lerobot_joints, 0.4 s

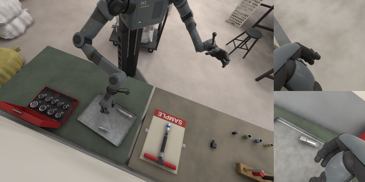R joints -7 51 -16 110 8 -83 98, 475 -455 80, 8 4 -100, 36 -93 -1, 33, tips 16 22 124, 26 71 125, 6 71 125, -13 40 67. L joints -6 50 -15 108 8 25 125, 559 232 342, 27 -95 17, -93 -31 -20, 96, tips 17 13 122, 29 -106 123, 6 -107 125, -18 -107 121. Torso joints 735. Base. Camera 767 -516 854, -37 32 -87, 49 87 11
{"right_j1.pos": -7.0, "right_j2.pos": 50.8, "right_j3.pos": -16.1, "right_j4.pos": 110.1, "right_j5.pos": 8.2, "right_j6.pos": -83.3, "right_j7.pos": 97.8, "right_grip.pos": 34, "right_thumb_x.pos": 16.5, "right_thumb_y.pos": 21.7, "right_thumb_z.pos": 124.0, "right_index_x.pos": 25.7, "right_index_y.pos": 70.6, "right_index_z.pos": 124.8, "right_middle_x.pos": 5.6, "right_middle_y.pos": 70.9, "right_middle_z.pos": 124.7, "right_ring_x.pos": -13.1, "right_ring_y.pos": 40.2, "right_ring_z.pos": 66.7, "left_j1.pos": -6.2, "left_j2.pos": 49.7, "left_j3.pos": -14.6, "left_j4.pos": 107.9, "left_j5.pos": 8.3, "left_j6.pos": 24.6, "left_j7.pos": 125.2, "left_grip.pos": 100, "left_thumb_x.pos": 16.8, "left_thumb_y.pos": 12.6, "left_thumb_z.pos": 122.0, "left_index_x.pos": 29.1, "left_index_y.pos": -105.9, "left_index_z.pos": 123.5, "left_middle_x.pos": 5.6, "left_middle_y.pos": -106.9, "left_middle_z.pos": 124.6, "left_ring_x.pos": -18.0, "left_ring_y.pos": -107.0, "left_ring_z.pos": 121.0, "t1.pos": 734.5, "forward.pos": 0.0, "left.pos": 0.0, "turn_left.pos": 0.0}

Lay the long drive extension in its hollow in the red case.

{"right_j1.pos": 6.1, "right_j2.pos": 45.0, "right_j3.pos": -27.9, "right_j4.pos": 102.7, "right_j5.pos": 5.3, "right_j6.pos": -86.0, "right_j7.pos": 94.7, "right_grip.pos": 33, "right_thumb_x.pos": 16.3, "right_thumb_y.pos": 23.1, "right_thumb_z.pos": 124.0, "right_index_x.pos": 26.1, "right_index_y.pos": 70.5, "right_index_z.pos": 124.8, "right_middle_x.pos": 5.6, "right_middle_y.pos": 71.7, "right_middle_z.pos": 124.7, "right_ring_x.pos": -13.3, "right_ring_y.pos": 40.2, "right_ring_z.pos": 66.0, "left_j1.pos": -6.2, "left_j2.pos": 49.7, "left_j3.pos": -14.6, "left_j4.pos": 108.0, "left_j5.pos": 8.3, "left_j6.pos": 24.6, "left_j7.pos": 125.2, "left_grip.pos": 100, "left_thumb_x.pos": 16.8, "left_thumb_y.pos": 12.6, "left_thumb_z.pos": 122.0, "left_index_x.pos": 29.1, "left_index_y.pos": -105.9, "left_index_z.pos": 123.5, "left_middle_x.pos": 5.6, "left_middle_y.pos": -106.9, "left_middle_z.pos": 124.6, "left_ring_x.pos": -18.0, "left_ring_y.pos": -107.0, "left_ring_z.pos": 121.0, "t1.pos": 734.7, "forward.pos": 0.0, "left.pos": 0.0, "turn_left.pos": 0.0}
